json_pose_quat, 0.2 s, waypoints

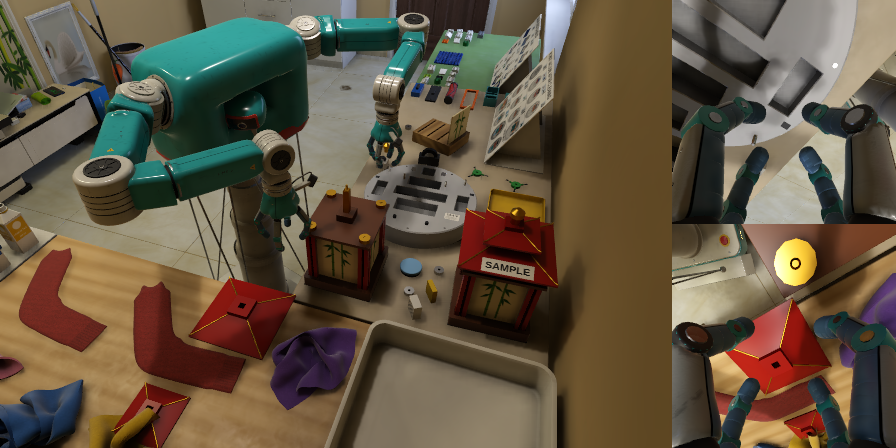R 407 -217 201, 1 0 -100, 56 -83 1, 64, tips 0 -39 123, 39 0 123, 0 39 123, -39 0 123. L 379 222 157, 0 0 -100, 14 -99 0, 43, tips 0 28 124, 28 0 123, 0 -28 123, -28 0 123. Base. Camera 967 -697 872, -49 57 -66, 78 63 -2
{"right": {"position": [0.407, -0.217, 0.201], "rotation": [0.002, 0.957, 0.290, 0.003], "gripper": 0.064, "thumb": [0.000, -0.039, 0.123], "index": [0.039, 0.000, 0.123], "middle": [0.000, 0.039, 0.123], "ring": [-0.039, 0.000, 0.123]}, "left": {"position": [0.379, 0.222, 0.157], "rotation": [0.002, -0.997, -0.071, 0.000], "gripper": 0.043, "thumb": [0.000, 0.028, 0.124], "index": [0.028, 0.000, 0.123], "middle": [0.000, -0.028, 0.123], "ring": [-0.028, 0.000, 0.123]}, "base": [0.000, 0.000, 0.000]}

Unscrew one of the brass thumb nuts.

{"right": {"position": [0.420, -0.173, 0.217], "rotation": [0.003, 0.989, 0.150, 0.002], "gripper": 0.065, "thumb": [0.000, -0.038, 0.123], "middle": [0.000, 0.040, 0.123], "ring": [-0.040, 0.000, 0.123]}, "left": {"position": [0.406, 0.180, 0.171], "rotation": [0.002, -0.984, 0.181, 0.000], "gripper": 0.042, "index": [0.028, 0.000, 0.124], "middle": [0.000, -0.028, 0.124], "ring": [-0.027, 0.000, 0.123]}}
